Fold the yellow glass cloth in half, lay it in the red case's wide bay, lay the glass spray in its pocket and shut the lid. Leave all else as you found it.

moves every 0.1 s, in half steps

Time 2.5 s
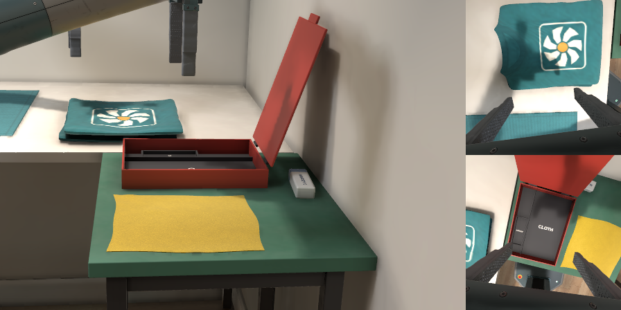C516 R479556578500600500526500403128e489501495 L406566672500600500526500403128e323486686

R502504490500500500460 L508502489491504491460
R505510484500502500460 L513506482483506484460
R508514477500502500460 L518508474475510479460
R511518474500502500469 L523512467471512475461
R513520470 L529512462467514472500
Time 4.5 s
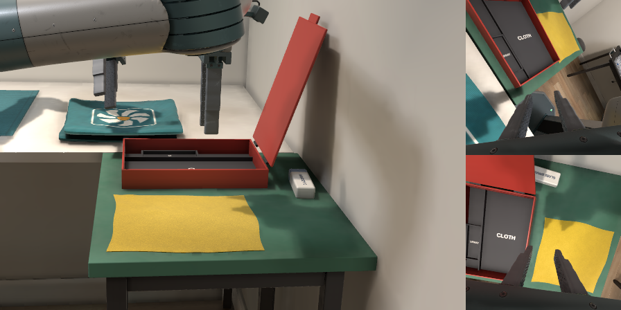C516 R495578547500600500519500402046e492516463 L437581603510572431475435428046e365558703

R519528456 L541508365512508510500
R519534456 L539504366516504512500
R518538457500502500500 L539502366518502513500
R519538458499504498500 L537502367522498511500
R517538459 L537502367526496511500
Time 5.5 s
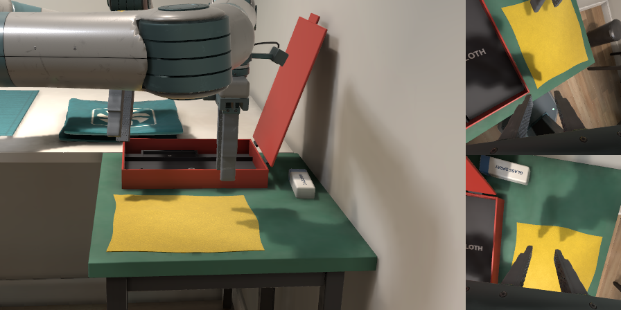C516 R503593530500600500515500401046e489527447 L454586548499592461488461409046e445558655

R514532467 L529546380537482505500
R515530469500502500500 L527554386538478503500
R513528470 L525560389538476503500
R512526471500502500500e491514475 L524558396537476501500
R511526474499502498500e491510480 L522554405535478502500e532464340
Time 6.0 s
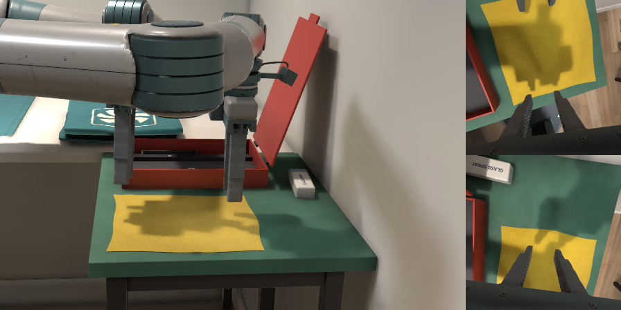C516 R506600523499600500513500401046e487531441 L460597525499599488504488401046e461551618

R509520479 L517542425529482498500e521454373
R507512487 L512530446521486498500e512458412
R502506495500502500500 L505516472
R499502498
L499500498
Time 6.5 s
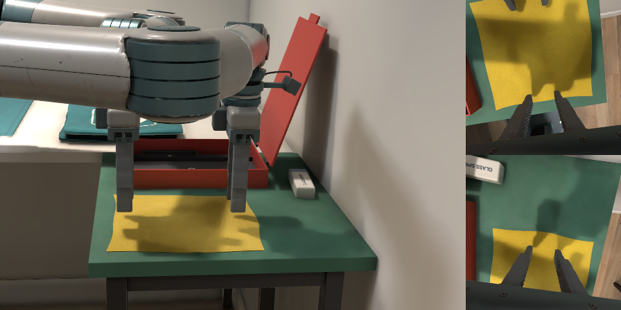C516 R508603521500600500512500401046e486532439 L462603516500600500512500401046e464544600

hold
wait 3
R496496502
R495496503 L496496502
hold
hold
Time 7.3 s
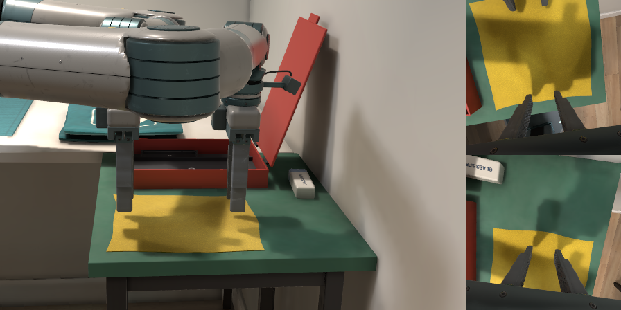C516 R507602521500600500512500401046e486531439 L462602515500600500512500401046e464543600

hold
L496500502
R499508503 L499510503
R499520503 L500520504
R500534504 L503532505
R500540504 L505538504
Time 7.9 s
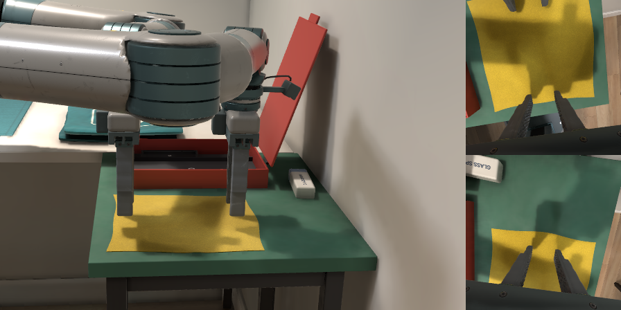C516 R508605521500600500512500401046e487533440 L462605516500600500512500401046e464545600

R499538503 L504536503
R498530501 L501528502500500500500
R498518501 L498518501
R498514501 L498512501
R498510501 L498510501
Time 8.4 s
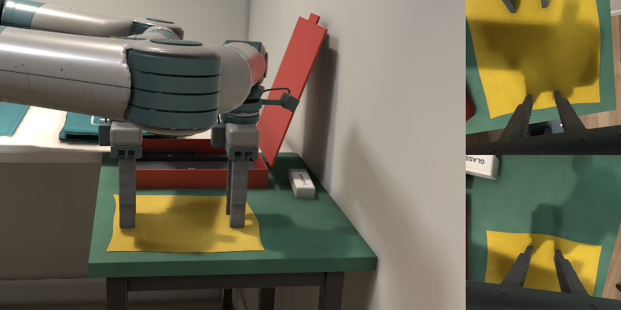C516 R508610522500600500512500401046e487536440 L463610516500600500512500401046e464548601

R498508501 L498508501
hold
hold
R498506501500502500490 L498506501500500500490
R498504501500502500490 L498504501500502500490
R498504501500502500490 L496504502500502500490
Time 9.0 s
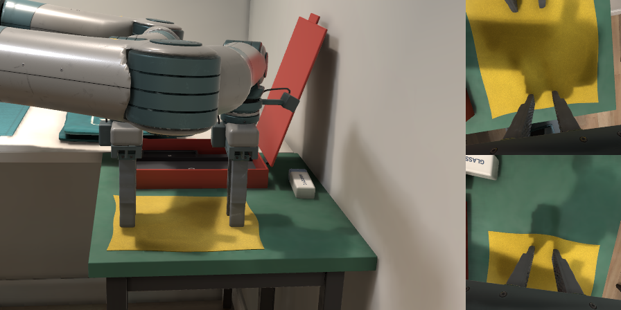C516 R508610522500600500512500401037e487536440 L463610516500600500512500401037e464548601

R498504501500502500490 L496504502500502500490
R498504501500502500490 L496504502500502500490
R498504501500502500490 L498504501500504500490
R498504501500502500490 L498504501500504500490
R498504501500504500490 L498504501500502500490
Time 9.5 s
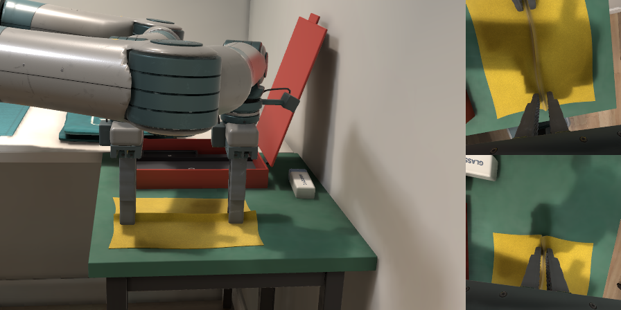C516 R508610522500600500510500401011e487536440 L463610516500600500510500400016e464548601

R498504501500504500495 L496504502500502500492
R497502499500502500495 L496502502500502500495
R497498499500500500500 L496498502500500500500
R497494499500498500500 L496492502502498499500
R498486501500496500500 L496484502502496499500
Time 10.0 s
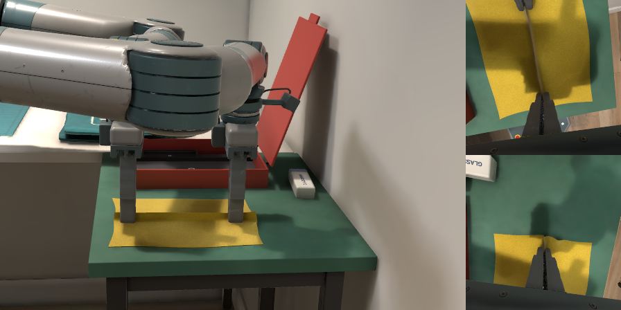C516 R508610522500600500509500400002e487536440 L463610516499600500509500400003e464548601

R498478501500494500500 L496478502499496498500
R498480501 L498482501499496498500
L498488501
R498494501
hold
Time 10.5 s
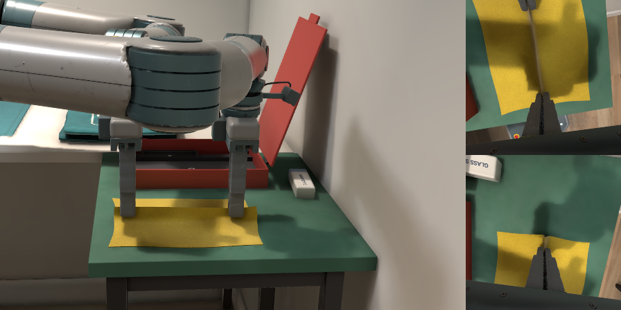C516 R508607522500600500512500401002e487534440 L463607516500600500512500401003e464546600

hold
hold
R498486501 L496486502
R498470501 L496470502
R499442503 L497442504
R498420505 L498420505e503446505
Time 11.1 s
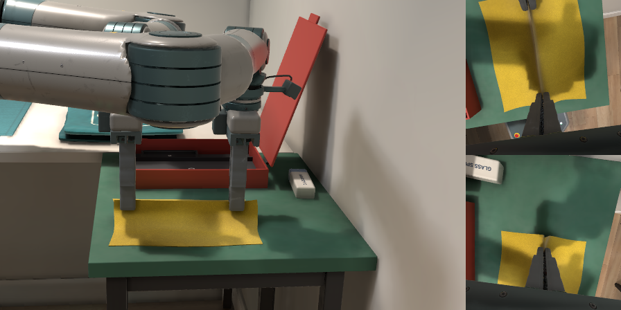C516 R508603522500600500512500401002e486532439 L463603516500600500512500401003e464544600

R501402515 L500404516
R502396533 L501398531e498402530
R503398557 L502398555
R506402579e521444582 L507402576501498502500
R506408592500498500500 L507408589e483424586
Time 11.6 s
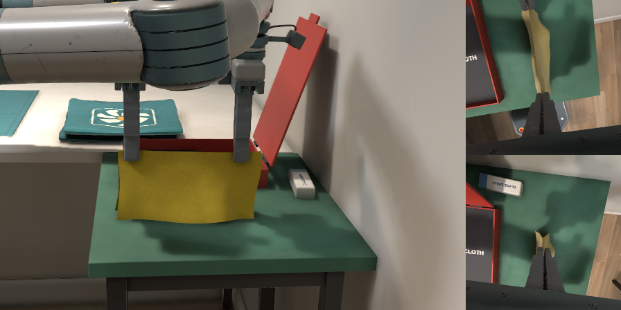C516 R509583529500600500512500401002e489522447 L464583524501600500512500401003e463527608

R507416594 L506416592e476420587
R504434580 L505432577500498500500e477436576
R502452558499498498500 L500450555e482460555
R501470531 L500472530e490484532
R500486513 L499486514e496494514
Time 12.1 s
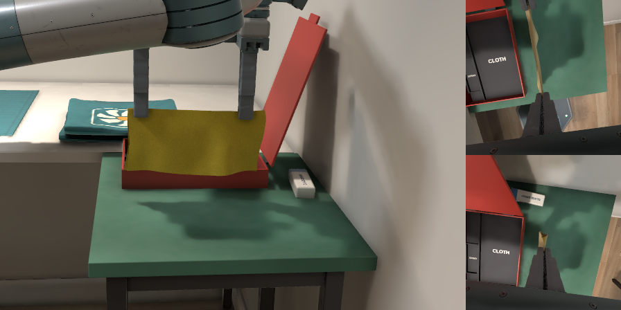C516 R510570544500600500513500401002e491513462 L465570538500600500513500401003e460515622

Le498498505
R498498501
hold
hold
hold
